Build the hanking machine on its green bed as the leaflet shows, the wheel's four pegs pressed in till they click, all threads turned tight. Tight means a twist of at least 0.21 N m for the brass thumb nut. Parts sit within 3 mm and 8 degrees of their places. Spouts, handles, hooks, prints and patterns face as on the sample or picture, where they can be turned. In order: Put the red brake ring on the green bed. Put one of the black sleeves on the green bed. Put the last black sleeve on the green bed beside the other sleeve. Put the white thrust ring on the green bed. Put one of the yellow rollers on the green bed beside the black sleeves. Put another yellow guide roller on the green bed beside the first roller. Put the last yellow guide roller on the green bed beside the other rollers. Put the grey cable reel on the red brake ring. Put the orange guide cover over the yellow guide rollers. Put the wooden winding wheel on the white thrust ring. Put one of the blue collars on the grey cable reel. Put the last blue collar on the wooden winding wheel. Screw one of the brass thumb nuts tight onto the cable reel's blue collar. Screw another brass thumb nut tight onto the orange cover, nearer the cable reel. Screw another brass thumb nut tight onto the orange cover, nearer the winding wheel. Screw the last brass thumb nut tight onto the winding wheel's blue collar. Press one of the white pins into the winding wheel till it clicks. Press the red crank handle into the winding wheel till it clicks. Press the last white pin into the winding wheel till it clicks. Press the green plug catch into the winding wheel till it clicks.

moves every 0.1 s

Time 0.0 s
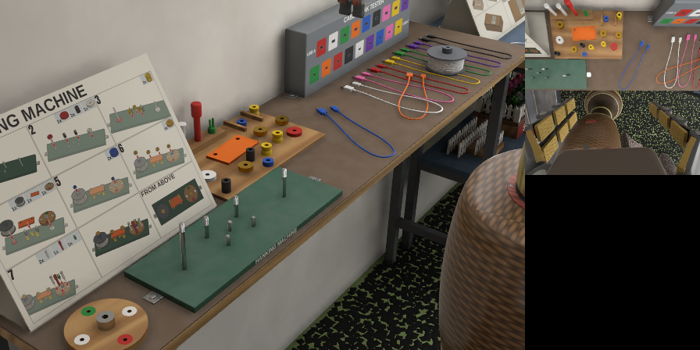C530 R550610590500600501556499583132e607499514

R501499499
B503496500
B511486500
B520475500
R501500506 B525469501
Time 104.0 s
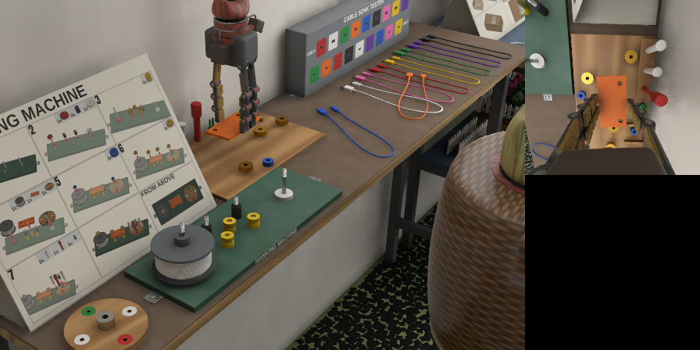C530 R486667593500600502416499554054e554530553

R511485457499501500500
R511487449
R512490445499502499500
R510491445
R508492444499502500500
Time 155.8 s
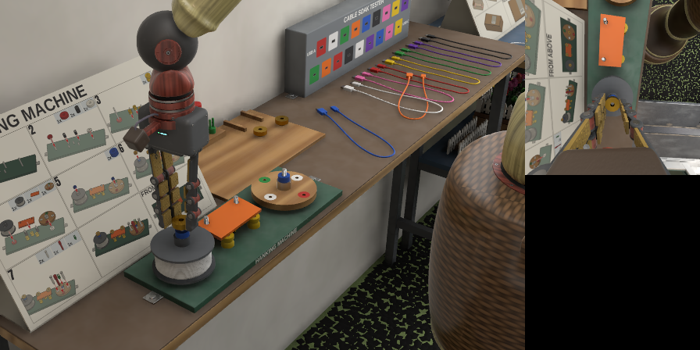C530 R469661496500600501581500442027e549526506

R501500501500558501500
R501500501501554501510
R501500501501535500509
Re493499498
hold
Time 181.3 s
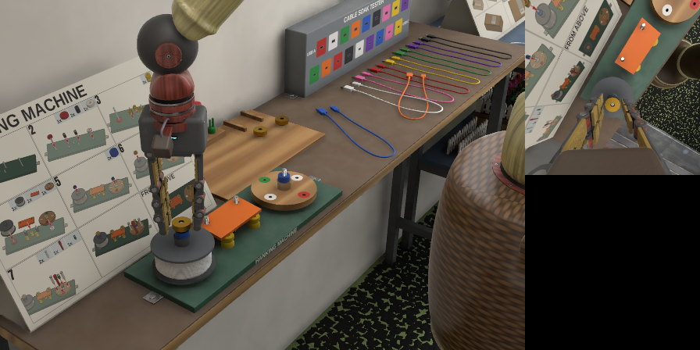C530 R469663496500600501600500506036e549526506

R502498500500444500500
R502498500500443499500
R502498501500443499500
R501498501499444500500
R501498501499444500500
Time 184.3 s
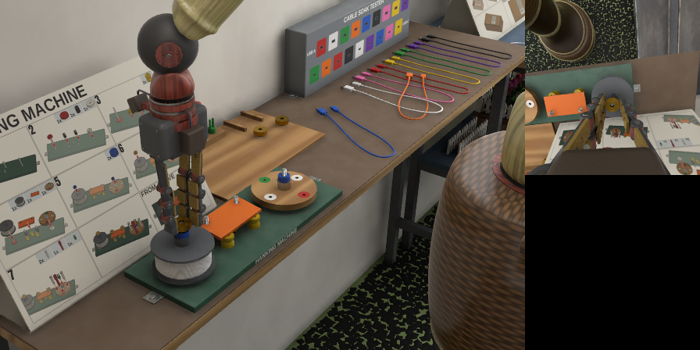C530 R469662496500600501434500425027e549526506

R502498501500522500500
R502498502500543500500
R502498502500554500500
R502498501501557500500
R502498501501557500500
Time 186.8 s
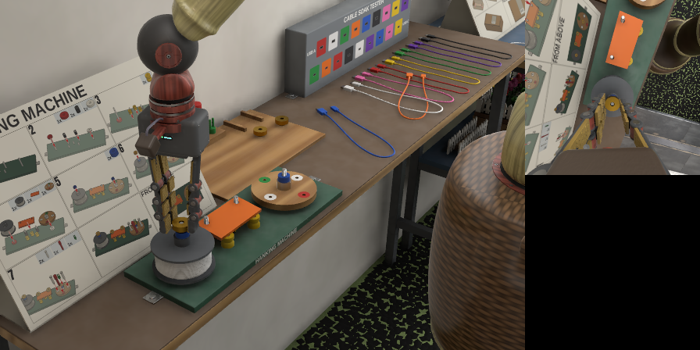C530 R469663496500600500593500463027e549526506

R502498502501543500500
R502498501501529500500
hold
R500498500500503500500
hold
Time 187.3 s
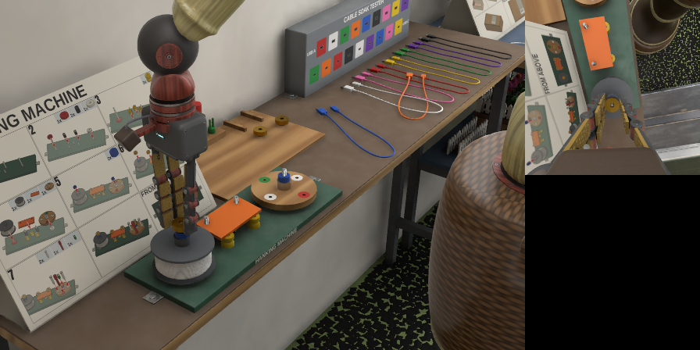C530 R469663496500600501571501429027e549526506

Re493497499
hold
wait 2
R500498501500500501510
R500498501500500501509
hold
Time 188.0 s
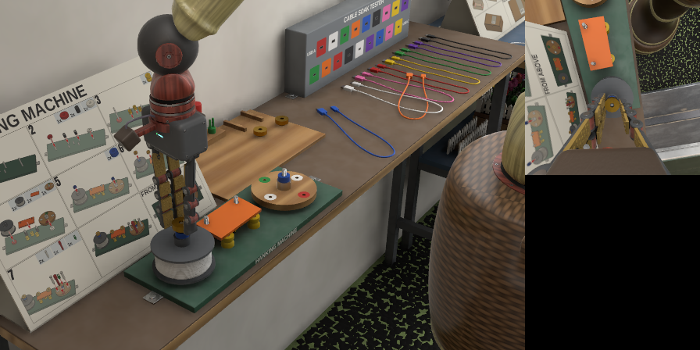C530 R469663496500600501571501429027e548526506

hold
hold
hold
R503497499
R502490500
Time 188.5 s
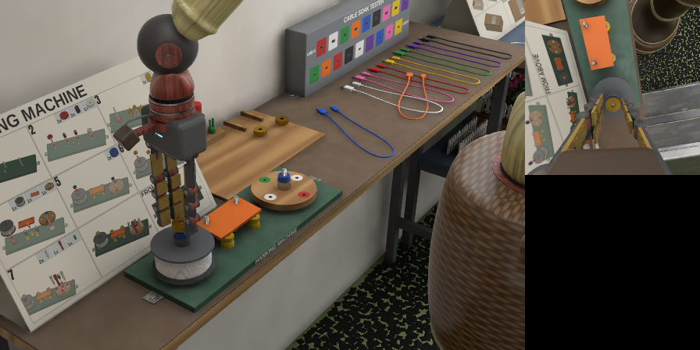C530 R469663496500600501571501429036e549526506

R502483502500500500504
R503478509
R506480518500499500500
R509484532500495500500
R512490545500490500500
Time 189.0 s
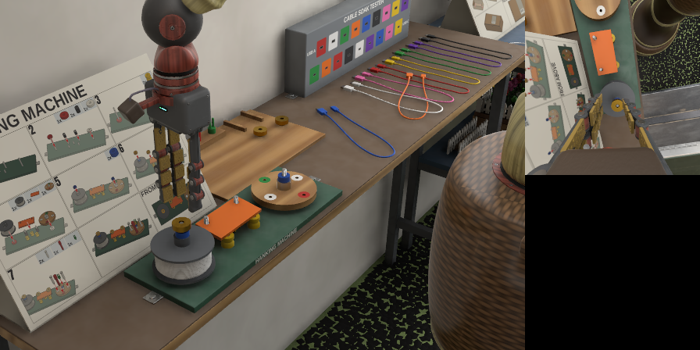C530 R471654503499600501572501431040e554521510

R515496553500484500500
R515499555500480500500
R516502555500479499500
R515503554500478499500
R515505554501478500500
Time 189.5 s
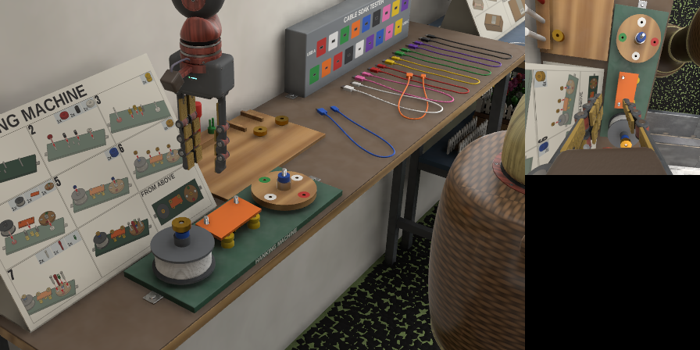C530 R478655531500600500591500459040e558519522

R515505555501478500500
R516505555501478500500
R515505555501477500500
R515506555501477500500
R515506555501478500500
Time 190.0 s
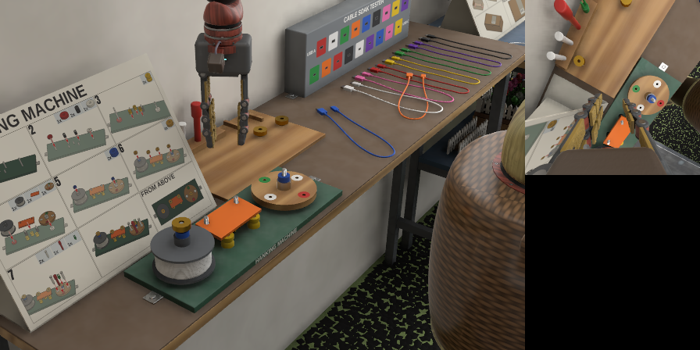C530 R485658560499600500600501498040e560520535

R515506555500478500500
R515506554501478500500
R515506554501478501500
R514507552501479501500
R514507551501480500500
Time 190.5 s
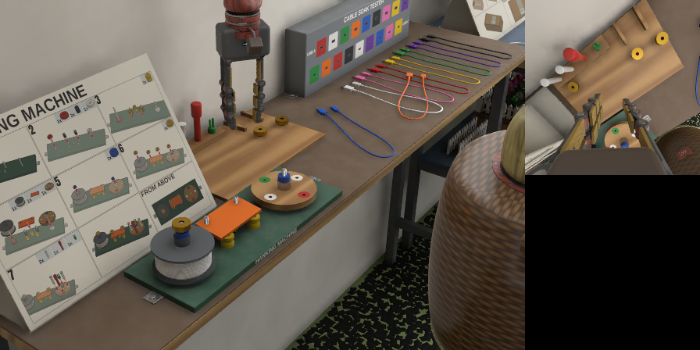C530 R492662588499600500593501536040e560524549

R513508549501481500500
R513509546501484500500
R512511543501488500500
R510512535501493500500
R508513526501497500500
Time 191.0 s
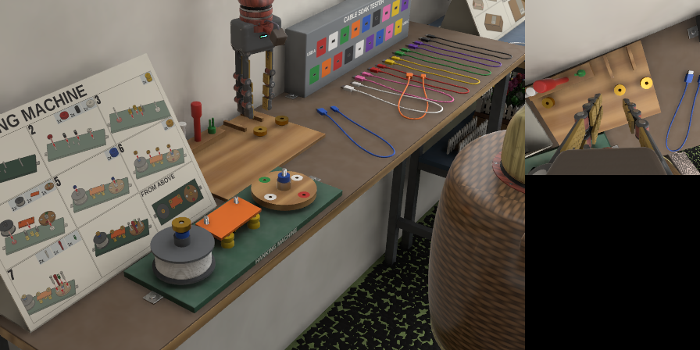C530 R498668611499600500581501558040e560530562

R505512514
R503510504
R501506499
hold
hold
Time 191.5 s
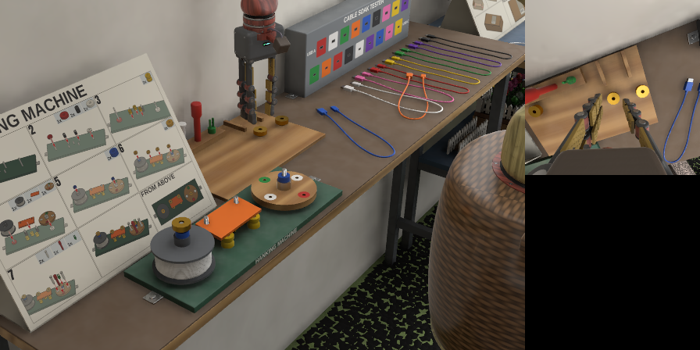C530 R498673615499600501581500559040e558533565

hold
R502504500
R502510500
R503515500
R502515501
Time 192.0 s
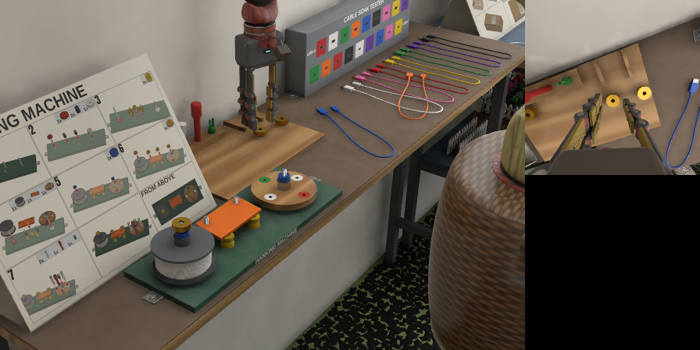C530 R499678615499600501581500559040e557535566

R502512501
R501508500
R501503500
hold
hold
R501498499500500500460
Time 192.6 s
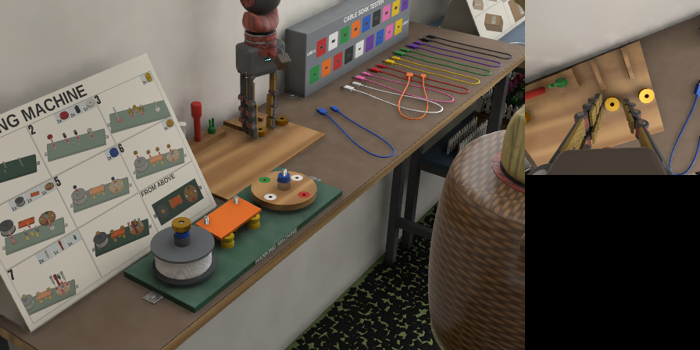C530 R499681615499600501581500559040e556538567

hold
hold
hold
hold
hold
hold
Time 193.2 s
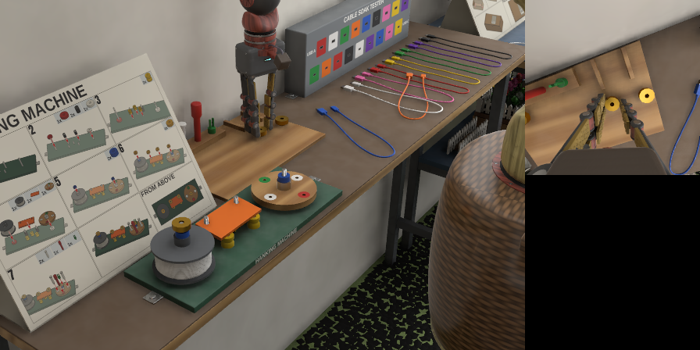C530 R499681615499600501581500559028e556538567

hold
hold
hold
R501497500
R501492500
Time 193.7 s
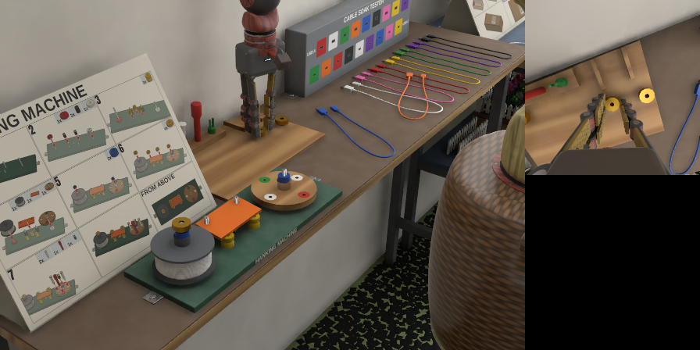C530 R499681615499600501581500559027e556538567

R501485500
R501477500
R501474500
R501478500
R501484500
